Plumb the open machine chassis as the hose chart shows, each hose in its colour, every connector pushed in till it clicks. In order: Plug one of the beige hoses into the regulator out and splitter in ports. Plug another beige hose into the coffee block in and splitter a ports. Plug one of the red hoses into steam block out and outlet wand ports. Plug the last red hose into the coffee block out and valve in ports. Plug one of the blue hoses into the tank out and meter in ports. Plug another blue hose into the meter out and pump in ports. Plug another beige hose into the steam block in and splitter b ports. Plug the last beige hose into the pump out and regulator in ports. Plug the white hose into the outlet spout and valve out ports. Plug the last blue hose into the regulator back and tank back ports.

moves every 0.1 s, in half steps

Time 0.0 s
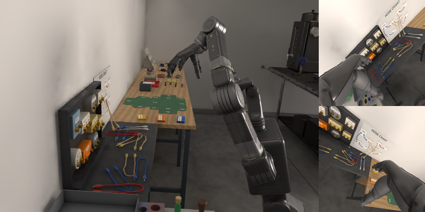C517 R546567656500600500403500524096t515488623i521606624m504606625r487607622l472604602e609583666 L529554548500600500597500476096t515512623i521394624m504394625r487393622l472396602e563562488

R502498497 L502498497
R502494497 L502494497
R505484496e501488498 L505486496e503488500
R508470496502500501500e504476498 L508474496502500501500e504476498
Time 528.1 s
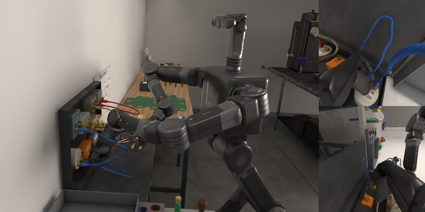C517 R481637553424564490513500401006t517532606i518562608m507544574r490540566l479540559e493573651 L436645511437552441498424435000t517463606i519445608m507455563r490457556l478458551e517591471

L496492505501506506500t502489494i502511493
L498490509500512513500t502487493i503513492
L501494506499516514500t501489494i502511494
L502494504500516513500t502487493i503512493
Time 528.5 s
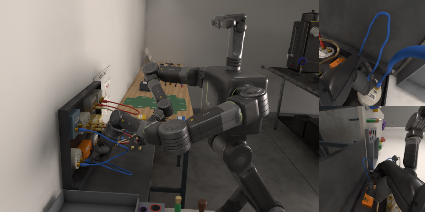C517 R481637553424564490513500401006t517532606i518562608m507544574r490540566l479540559e493573651 L436644512431548446498424435000t518463606i520445608m507455563r490457556l478458551e519592469

L502496501501510508500t501486491i502514491
Lt501484490i501515490
hold
hold
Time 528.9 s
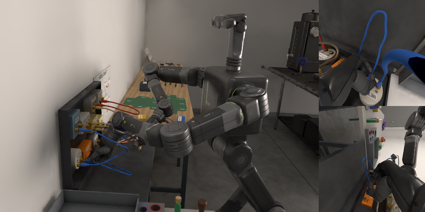C517 R481637553424564490513500401006t517532606i518562608m507544574r490540566l479540559e493573651 L436644513427545449498424435000t518463606i519445608m507455563r490457556l478458551e520592467

hold
L488494499t502480487i504518487
L476492499500502503500i504519486
L467490498
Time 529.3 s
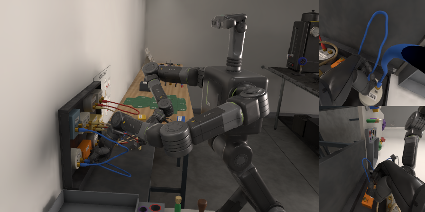C517 R481637553424564490513500401006t517532606i518562608m507544574r490540566l479540559e493573651 L435644512428546449498424435000t519462606i519445608m507455563r490457556l478458551e519593468

L460490497
L461488499
L469484502
L487484508t500482492i503518490
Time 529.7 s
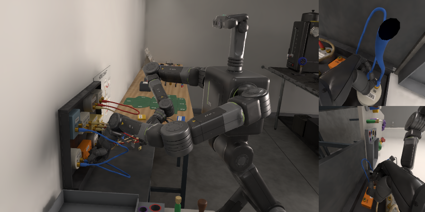C517 R482637553424564490513500401006t517532606i518562608m507544574r490540566l479540559e493573651 L433645511427546449498424435000t520460602i520445605m507455563r490457556l478458551e519593469

L502484511
L502486511
hold
hold
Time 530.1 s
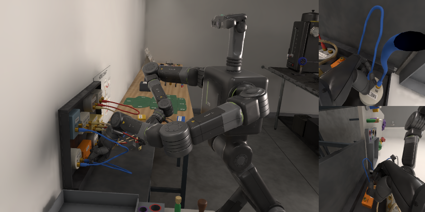C517 R481637553424564490513500401006t517532606i518562608m507544574r490540566l479540559e493573651 L434644512427545449498424435000t519460604i519445607m507455563r490457556l478458551e519593468

L493492502
hold
hold
L502494501
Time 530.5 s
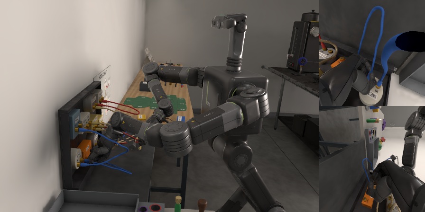C517 R481637553424564490513500401006t517532606i518562608m507544574r490540566l479540559e493573651 L434644512427545449498424435000t519460604i519445607m507455563r490457556l478458551e519593468

L508498499t501484491i503517489
Lt501485492
Lt501487493i503515491
L507498500t500489494i502513492
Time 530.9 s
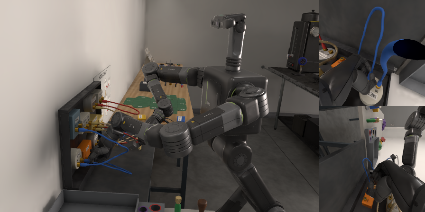C517 R481637554424564490513500401006t517532606i518562608m507544574r490540566l479540559e493573651 L435644512426545450498424435000t519461605i519445608m507455563r490457556l478458551e520593467

Lt500493497i502509495m500499499r500500499l500499499
Lt500493497
Lt500491496i501510494
Lt500489494i501512493l501501501
Lt501488493i501513492m500501501r500500501
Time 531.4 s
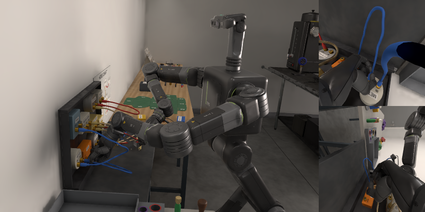C517 R481637554424564490513500401006t517532606i518562608m507544574r490540566l479540559e493573651 L435644513426545449499424435000t519462606i519445608m507454562r490457555l478458550e520593467

Lt501486491i502515490
L503498500498494496500t502480487i504519486
L499494504497486488500
L493492502498486489500t502480487i504520486
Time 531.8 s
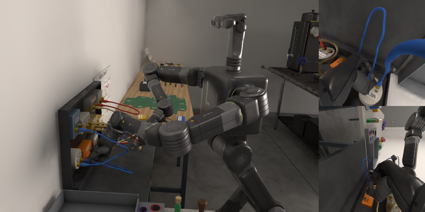C517 R481637553424564490513500401006t517532606i518562608m507544574r490540566l479540559e493573651 L435644512430547446498423436000t519461605i519445608m507455563r490457556l478458551e518592470

R503498500 L486494502
L486494499
hold
hold
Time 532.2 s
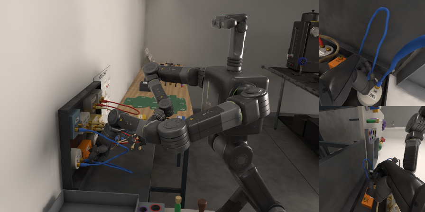C517 R481637553424564490513500401006t517532606i518562608m507544574r490540566l479540559e493573651 L434644512433549443498423436000t519461605i519445607m507455563r490457556l478458551e517592472

hold
hold
L493494500499492494500
L496494499498486489500t502480487i504520486
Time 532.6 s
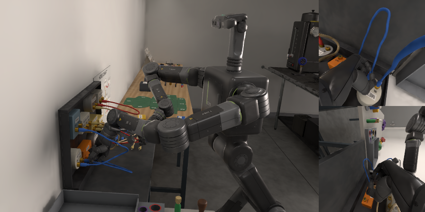C517 R481637553424564490513500401006t517532606i518562608m507544574r490540566l479540559e493573651 L434644512437550441498423436000t519461605i519445607m507455563r490457556l478458551e517592473

L494494501500482487500
L492494501500484487500
L484492501502488491500
L480492500
